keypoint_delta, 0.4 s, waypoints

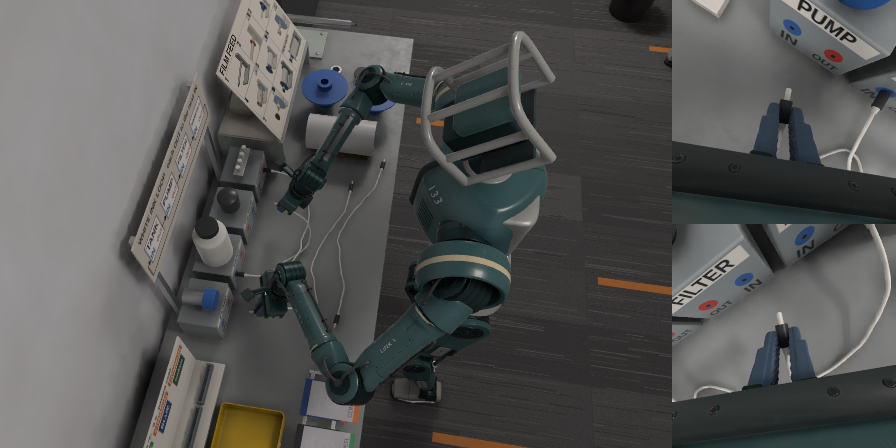R -156 1456 870, -43 89 12, 46 10 88, 12. L -202 1453 554, -43 90 -7, -18 -1 98, 12. Base. Camera 1532, 0 87 49, 100 0 0

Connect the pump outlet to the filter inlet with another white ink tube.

R465515517504499471481498454 L461514504510501524493501548 B500500500
